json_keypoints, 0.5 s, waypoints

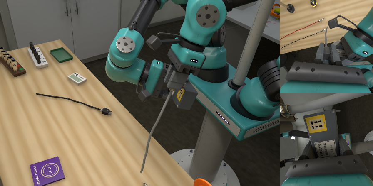R 491 197 352, -76 61 -24, 32 3 -95, 60. L 554 243 423, 31 2 -95, -29 -95 -11, 17. Camera 922 701 836, -40 -68 -62, -89 46 7
{"right": {"points": [581.6, 124.1, 380.6, 477.6, 195.4, 389.7, 503.4, 197.9, 314.1]}, "left": {"points": [517.2, 241.1, 536.9, 548.9, 225.8, 420.7, 559.6, 261.2, 424.9]}}

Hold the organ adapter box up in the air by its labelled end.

{"right": {"points": [578.6, 124.7, 383.1, 477.5, 198.0, 389.0, 498.9, 199.6, 322.5]}, "left": {"points": [514.1, 230.9, 532.4, 548.1, 223.4, 417.1, 553.9, 242.4, 419.3]}}
